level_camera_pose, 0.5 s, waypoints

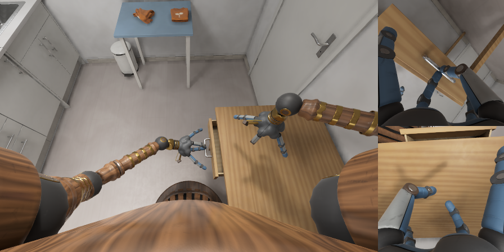R 351 754 324, 0 100 0, 71 0 70, 40, tips 0 -30 179, 146 0 158, 0 29 179, -146 0 157. L 94 1000 346, 91 42 5, -42 91 -2, 0, tips 0 10 178, 131 0 169, 0 -9 176, -131 0 169. Base. Head 0 63. Camera 1698, 0 89 45, 100 0 0
R588689331500600500571500570040t500500500i500500500m500500500r500500500 L524750337591542505458591498000t500500500i500500500m500500500r500500500 B500500500 E500500

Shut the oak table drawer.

R588689331500600500572500570040 L528751336590544505456590498000t500497498m500502499 B500500501 E501500
